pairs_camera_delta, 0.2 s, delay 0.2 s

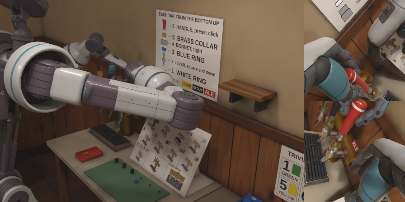R -88 29 1742, 1 93 37, 6 -37 93, 46, tips 21 25 154, 34 91 154, 9 92 154. L -172 -92 1817, 0 93 37, -98 7 -17, 19, tips 21 -38 153, 34 -78 155, 9 -77 155. Camera 947, 0 -93 -37

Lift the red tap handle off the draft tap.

R: position x=+0 y=+0 z=+0 thumb thumb_x=+0 thumb_y=+0 thumb_z=+0 index index_x=+0 index_y=+0 index_z=+0 middle middle_x=+0 middle_y=+1 middle_z=+0 | L: position x=+0 y=-23 z=-9 rotation rx=-0.1 ry=+0.0 rz=+0.1 grip=-15 thumb thumb_x=+3 thumb_y=-28 thumb_z=-10 index index_x=-2 index_y=+15 index_z=-4 middle middle_x=-1 middle_y=+15 middle_z=-6
